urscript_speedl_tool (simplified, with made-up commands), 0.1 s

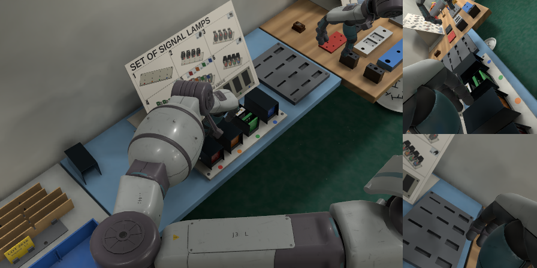R 417 1012 1166, 0 100 0, -70 0 72, 62, tips 22 17 153, 30 99 154, 6 99 155. L 41 1055 880, -15 97 17, -72 1 -70, 66, tips 21 -15 153, 30 -101 154, 6 -101 155. Base. Camera 1173, 0 78 62, 100 0 0

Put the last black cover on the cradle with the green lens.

right: speedl(in_tool([0.000, 0.000, 0.000, 0.00, 0.00, 0.00]), a=5)
right: rq_move(123)
right: set_thumb([0.000, 0.000, 0.000])
right: set_index([0.000, 0.000, 0.000])
right: set_middle([0.000, 0.000, 0.000])
left: speedl(in_tool([-0.081, 0.225, 0.003, 0.00, 0.03, 0.03]), a=5)
left: rq_move(112)
left: set_thumb([0.000, 0.000, 0.000])
left: set_index([0.000, 0.000, 0.000])
left: set_middle([0.000, 0.000, 0.000])
set_base([0.000, 0.000, 0.00])
